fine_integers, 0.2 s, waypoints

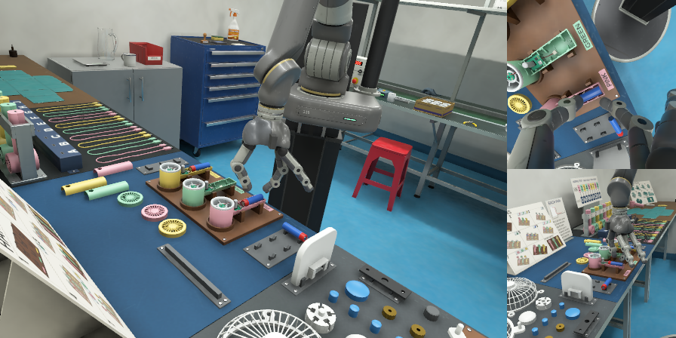R 396 -122 87, 2 -2 -100, -36 93 -3, 28, tips 0 -27 175, 30 125 157, 0 25 178, -30 124 157. Base. Camera 1206 -52 502, -90 -10 -42, -16 98 12
39560,-12217,8660,-5802,30670,-403,2805,0,-2659,17548,3034,12482,15675,0,2477,17798,-3034,12440,15682,0,0,0

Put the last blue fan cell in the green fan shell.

41441,-9414,8637,-8066,30218,-315,2846,0,-2613,17537,3034,12473,15684,0,2465,17810,-3034,12413,15720,-2,0,-3
